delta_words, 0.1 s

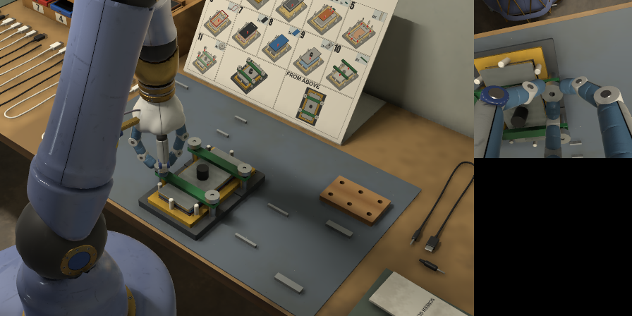R -117 797 913, 0 100 -2, -20 2 98, 19, tips 0 -19 146, 16 8 146, -14 8 145. Base. Camera 865, 1 65 76, 100 -2 0

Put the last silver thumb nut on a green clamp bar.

R right 1 down 1 cw 30 close 15t500511495i487494494m508491495 B500500500
